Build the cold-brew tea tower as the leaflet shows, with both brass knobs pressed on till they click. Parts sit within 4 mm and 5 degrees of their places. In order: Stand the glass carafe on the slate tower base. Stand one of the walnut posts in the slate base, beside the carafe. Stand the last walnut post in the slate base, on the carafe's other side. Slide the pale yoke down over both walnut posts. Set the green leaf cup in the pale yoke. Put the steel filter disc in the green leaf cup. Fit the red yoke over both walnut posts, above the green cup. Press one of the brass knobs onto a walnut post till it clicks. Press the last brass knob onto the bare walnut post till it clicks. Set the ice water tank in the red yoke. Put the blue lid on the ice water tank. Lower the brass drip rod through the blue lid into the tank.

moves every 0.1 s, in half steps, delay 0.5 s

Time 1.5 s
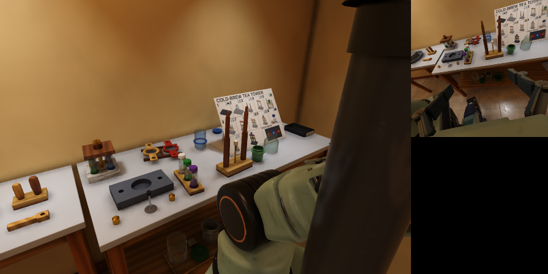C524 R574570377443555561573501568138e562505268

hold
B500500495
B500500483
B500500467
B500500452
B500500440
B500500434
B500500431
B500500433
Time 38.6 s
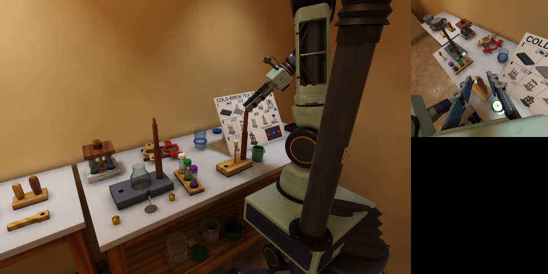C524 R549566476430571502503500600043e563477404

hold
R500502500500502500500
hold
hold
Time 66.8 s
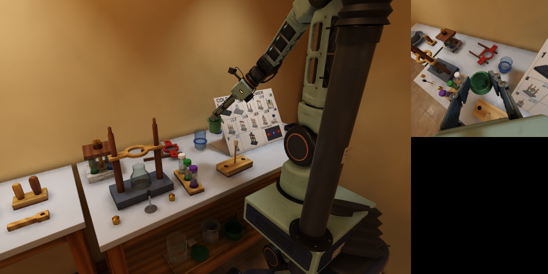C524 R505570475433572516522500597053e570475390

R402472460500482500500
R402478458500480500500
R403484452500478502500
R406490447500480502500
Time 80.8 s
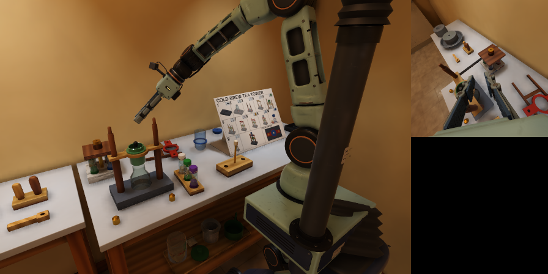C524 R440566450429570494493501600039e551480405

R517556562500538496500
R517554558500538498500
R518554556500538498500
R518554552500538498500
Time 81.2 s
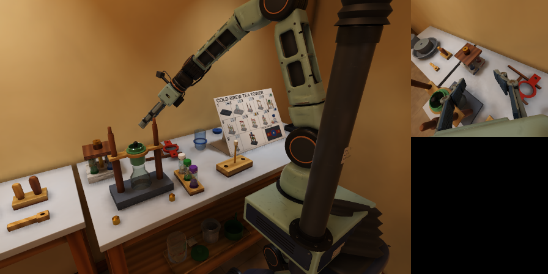C524 R442577467432572514522501598094e546482409

R518552550500538498500
R519552548500538496500
R517550546498540498500
R517548544498540498500
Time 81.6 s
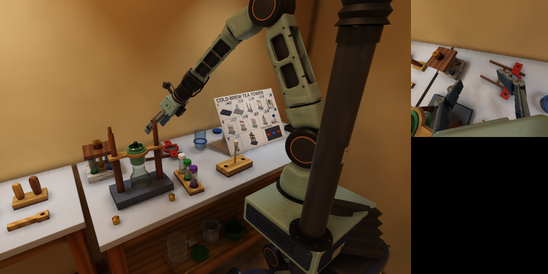C524 R446589480440573532548502587096e540485413

R521550547500538498500
R513544540500534498500
R516540536500532498500e410572443
R509530527500526498500
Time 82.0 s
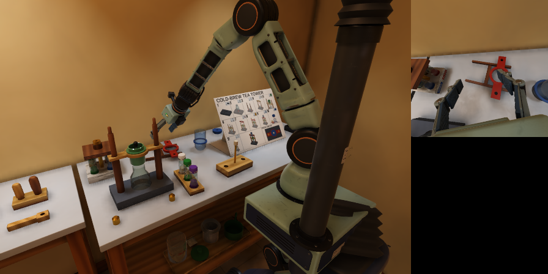C524 R449601491452575546571502570096e526491411

R510522519500518500500
R505514511500512500500
R503506506
R500504502
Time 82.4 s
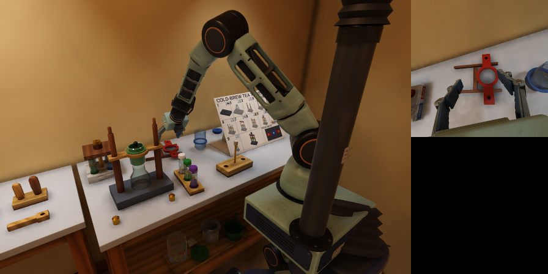C524 R453611500467576556587502548096e506505400

hold
hold
hold
hold
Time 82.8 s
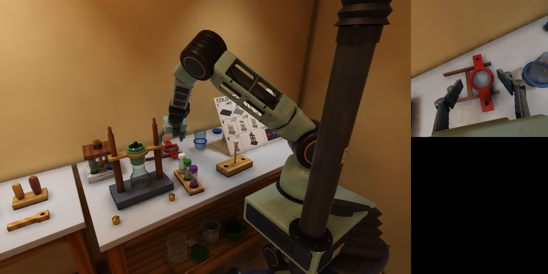C524 R455616504475577559593502537096e498513395

hold
R500506502
R497516506
R495528511502502500500
R492536513
R492534513
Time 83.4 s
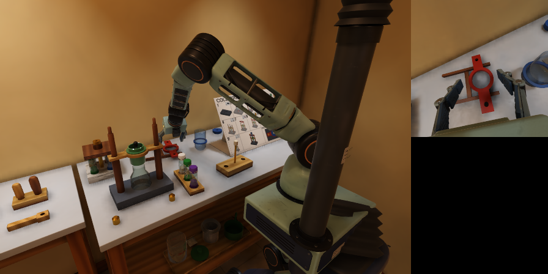C524 R455616504475577559593502537096e498513396

R495528511
R497520508
R497510506
R498504502
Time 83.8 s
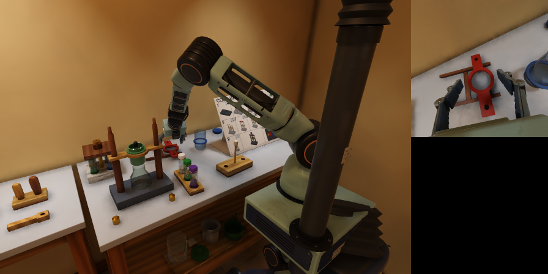C524 R454621506476576560593501536096e497516399

hold
hold
R502500500500500500472
hold
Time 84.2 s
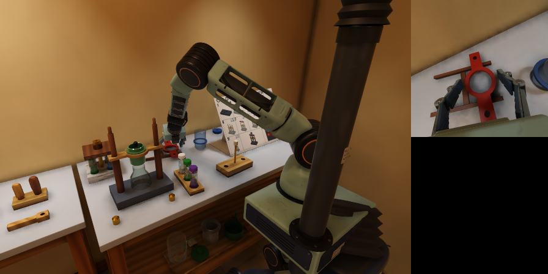C524 R453626508475576560593502536096e496518403

R500500500
hold
hold
hold
hold
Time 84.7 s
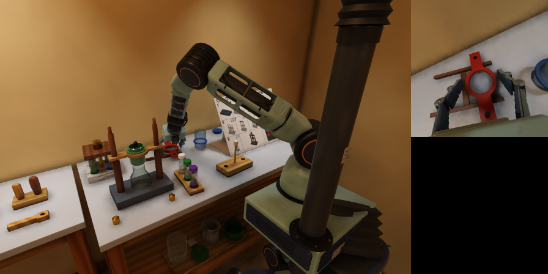C524 R453626508475576560593502536091e496518403

hold
R500488500
R500474498500498500500
R497454494500490500500
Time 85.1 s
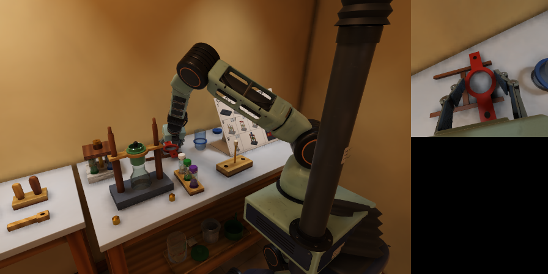C524 R453626508475576560593502536081e496518403

R493444487500482500500
R495438477498474500500
R492440467498468498500
R489440458500464500500
R485442454500460500500
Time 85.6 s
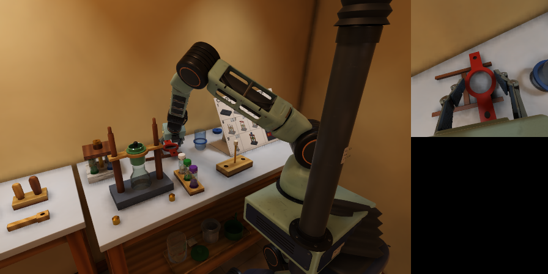C524 R453622508474576560593502538081e498514402

R487442452498460500500
R486446448498462500500
R486446446500462500500
R486444444500462500500
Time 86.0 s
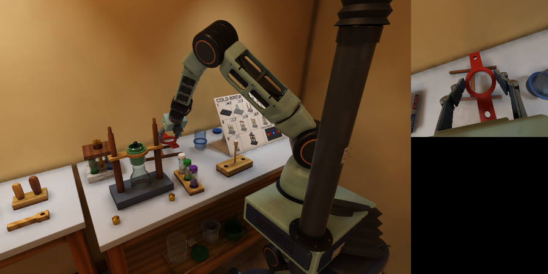C524 R451609502463576553583501556081e514499407

R489444442498462500500
R489446442498462500500
R489446442498462500500
R489444440498464500500
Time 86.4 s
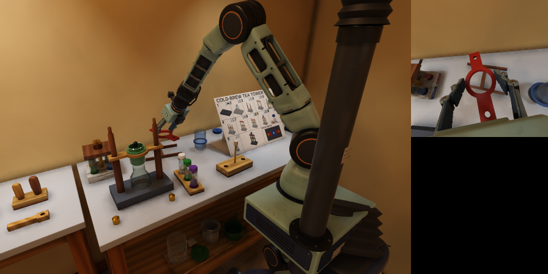C524 R448596491449576541563500577081e529489408

R489442436500462500500
R490442434500462500500
R491446437498462500500
R491446437498462500500
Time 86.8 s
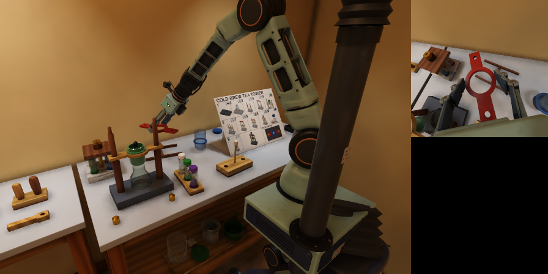C524 R446584479440576525539500592081e538484405

R491448435498462502500
R492450433498462502500
R492454431500462500500
R492458429500462500500
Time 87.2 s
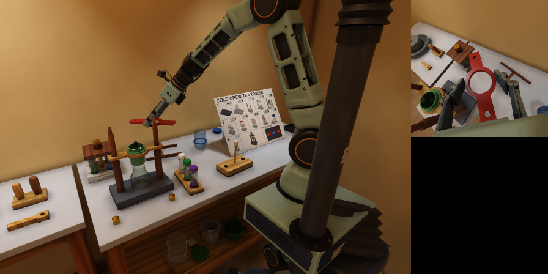C524 R444572465436576508512499599081e544481402

R491466424500462500500
R490476426498464500500
R492488431498466500500
R493498441498470500500
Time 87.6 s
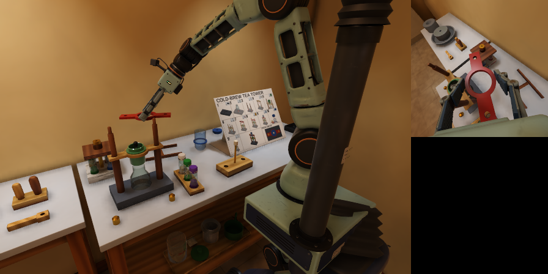C524 R443561451436576489483500599081e547480400

R495504457500478500500
R495506471500486500500
R498504486
R499502494498498502500
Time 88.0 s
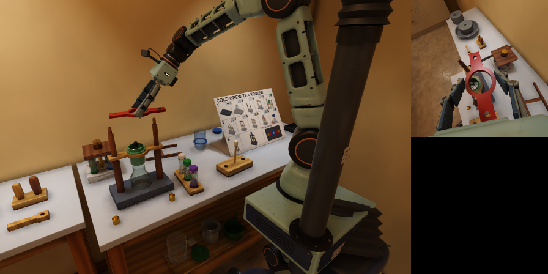C524 R441554435442577473457500590081e546480399

hold
R500500500500500500500
hold
hold
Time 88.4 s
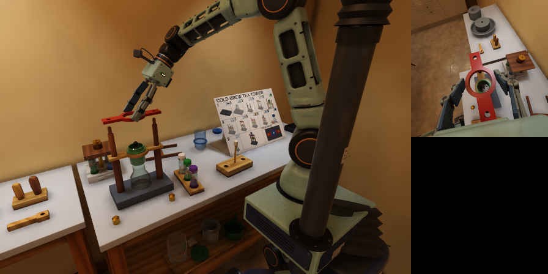C524 R440555426447577465444500583081e545480400

hold
R500502502
R500506502
R500510502
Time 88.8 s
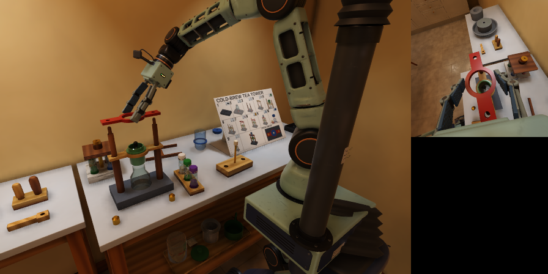C524 R440555426446576464444500583081e545480400

R500512500
R500512500
R500512500
R500516500
R500520500
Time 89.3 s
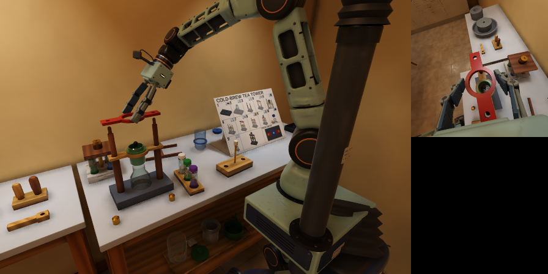C524 R440556426446576464444500583081e544480400

R500522500
R500522500
R500518500
R500510500
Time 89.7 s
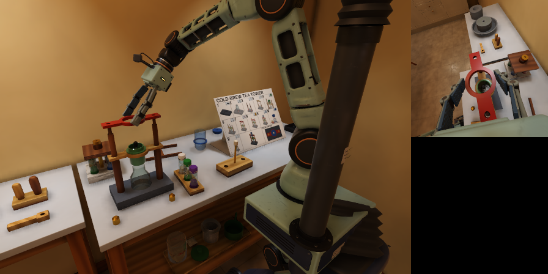C524 R439558426446576464444500583081e544481401

hold
R500500500
hold
hold
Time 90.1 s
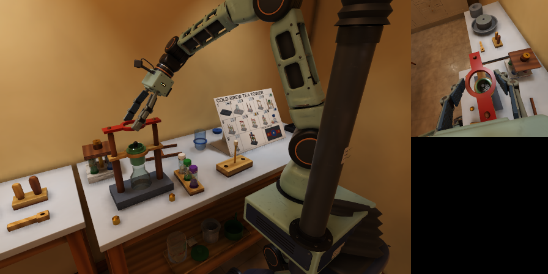C524 R439563426446576464444500583081e542481401

R500500500500500500511
hold
hold
hold
R504496502
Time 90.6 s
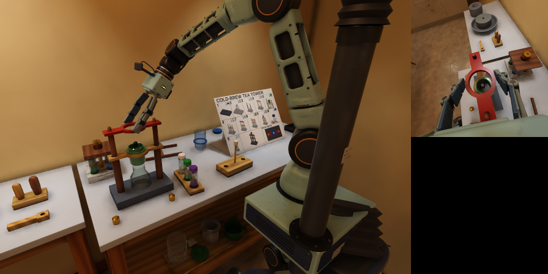C524 R439564426446576464444500583081e542481401

R509488505
R518482514
R529480524500502500500
R544494535502506498500
